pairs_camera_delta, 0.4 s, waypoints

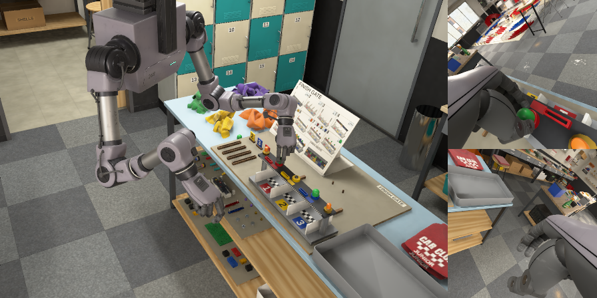R -49 188 1274, -5 82 57, 86 32 -40, 43, tips 15 18 124, 23 76 125, 5 76 125, -11 40 65, -27 38 59. L 225 38 1778, -5 84 54, 1 -54 84, 17, tips 16 -30 124, 22 -61 125, 5 -63 125, -12 -44 55, -28 -41 51. Base. Camera 1203, 4 -82 -57

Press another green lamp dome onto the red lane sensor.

R: position x=+0 y=+0 z=+0 rotation rx=+0.1 ry=+0.3 rz=+0.0 grip=+1 thumb thumb_x=+0 thumb_y=+0 thumb_z=+0 index index_x=+0 index_y=+1 index_z=+0 middle middle_x=+0 middle_y=+0 middle_z=+0 ring ring_x=+0 ring_y=+0 ring_z=+0 little little_x=+0 little_y=+0 little_z=+0 | L: position x=+0 y=+0 z=+0 rotation rx=-0.7 ry=-0.2 rz=+0.0 grip=+2 thumb thumb_x=+0 thumb_y=+1 thumb_z=+0 index index_x=+0 index_y=-1 index_z=+0 middle middle_x=+0 middle_y=-1 middle_z=+0 ring ring_x=+0 ring_y=+0 ring_z=+0 little little_x=+0 little_y=+0 little_z=+0 | base forward=+0 left=+0 turn_left=+0.0
